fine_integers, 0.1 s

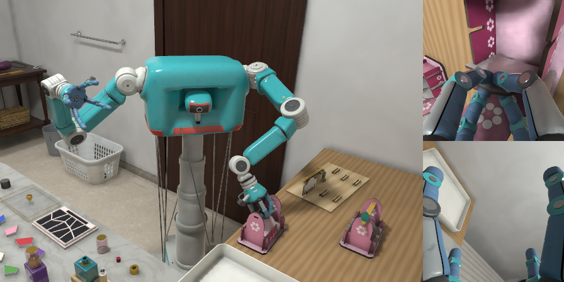R 359 -412 482, 83 56 -7, 55 -76 35, 126, tips 0 -73 123, 72 0 123, 0 72 123, -72 0 123. L 496 173 74, 41 42 -81, 2 -89 -45, 2, tips 0 7 121, 8 0 122, 0 -8 122, -8 0 122. Base. Camera 1455 -329 853, -87 25 -42, 26 97 4
35902,-41245,48173,-19446,-9982,-20225,12610,0,-7256,12321,7238,0,12328,0,7238,12328,-7238,0,12328,49632,17277,7390,-26135,1145,-5677,205,0,734,12136,814,0,12221,0,-811,12213,-780,0,12170,0,0,0

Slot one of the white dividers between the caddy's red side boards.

35903,-41233,48185,-19441,-9988,-20233,12610,0,-7253,12323,7235,0,12329,0,7235,12329,-7235,0,12329,49591,17329,6610,-26203,1157,-5629,0,100,-1669,10230,-3088,-150,7925,100,2988,7813,2922,-200,8170,25,1,0
